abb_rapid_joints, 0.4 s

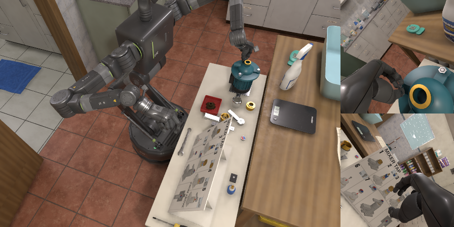R joints 110 106 -92 136 69 -51 9, 385 -392 1072, 43 -20 -88, 86 41 32, 35, tips 15 22 125, 24 72 126, 6 72 125, -10 40 66, -21 39 60. L joints 122 36 -128 108 84 -94 141, 461 272 974, 0 0 -100, -22 -98 0, 6, tips 16 -34 125, 24 -55 126, 6 -55 126, -10 -42 58, -22 -41 53. Torso joints 284. Base. Camera 708 -831 1976, -33 46 -82, 85 53 -4
T_ROB_R: MoveAbsJ [110.1,105.8,-91.6,136.0,69.4,-51.0,9.0], vmax, fine, tool0;
T_ROB_R: g_MoveTo 35.4;
T_ROB_R: Set_thumb [15.0,21.6,124.6];
T_ROB_R: Set_index [23.6,72.1,125.8];
T_ROB_R: Set_middle [6.3,71.9,125.1];
T_ROB_R: Set_ring [-9.8,40.1,66.2];
T_ROB_R: Set_little [-21.1,38.7,59.7];
T_ROB_L: MoveAbsJ [122.3,36.3,-127.9,107.8,84.1,-94.4,141.4], vmax, fine, tool0;
T_ROB_L: g_MoveTo 6.2;
T_ROB_L: Set_thumb [16.0,-33.8,125.0];
T_ROB_L: Set_index [24.4,-54.9,125.8];
T_ROB_L: Set_middle [6.5,-55.0,126.1];
T_ROB_L: Set_ring [-10.3,-41.7,58.5];
T_ROB_L: Set_little [-21.6,-41.0,53.0];
Set_torso [283.8];
Set_base [0.0,0.0,0.0];

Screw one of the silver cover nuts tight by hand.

T_ROB_R: g_MoveTo 35.6;
T_ROB_R: Set_thumb [15.2,21.2,124.5];
T_ROB_R: Set_index [23.6,72.1,125.7];
T_ROB_R: Set_middle [6.2,71.2,125.0];
T_ROB_R: Set_ring [-9.8,40.2,66.2];
T_ROB_R: Set_little [-20.8,38.6,59.8];
T_ROB_L: MoveAbsJ [121.9,57.2,-123.8,122.9,60.2,-73.0,93.2], vmax, fine, tool0;
T_ROB_L: g_MoveTo 0.0;
T_ROB_L: Set_thumb [15.4,-41.7,122.9];
T_ROB_L: Set_index [23.1,-49.9,124.1];
T_ROB_L: Set_middle [6.1,-50.0,124.0];
T_ROB_L: Set_ring [-10.6,-42.0,58.3];
T_ROB_L: Set_little [-20.8,-40.1,53.7];
